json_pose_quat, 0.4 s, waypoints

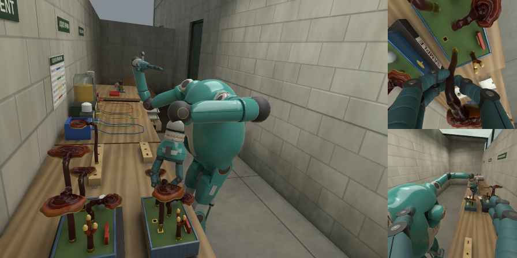R 302 -248 489, -18 98 -7, 98 18 2, 126, tips 0 -75 146, 12 74 147, -12 74 147. L 442 619 213, 22 22 -95, -80 60 -4, 5, tips 0 10 146, 12 -13 146, -12 -11 146. Base. Camera 634 1211 616, -40 -86 -31, -92 39 10
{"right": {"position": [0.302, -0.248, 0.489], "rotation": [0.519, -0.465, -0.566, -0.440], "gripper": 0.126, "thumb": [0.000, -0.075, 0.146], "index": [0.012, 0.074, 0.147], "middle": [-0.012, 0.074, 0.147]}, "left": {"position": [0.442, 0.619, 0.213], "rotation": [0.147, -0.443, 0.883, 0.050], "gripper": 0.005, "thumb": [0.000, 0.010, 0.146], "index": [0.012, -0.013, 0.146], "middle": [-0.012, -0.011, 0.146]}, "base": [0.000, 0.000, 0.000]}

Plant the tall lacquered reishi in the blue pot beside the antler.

{"right": {"rotation": [0.520, -0.465, -0.565, -0.442]}, "left": {"position": [0.442, 0.618, 0.204], "rotation": [0.147, -0.440, 0.884, 0.050], "gripper": 0.000, "thumb": [0.000, 0.001, 0.141], "index": [0.012, -0.007, 0.144], "middle": [-0.012, -0.004, 0.144]}}
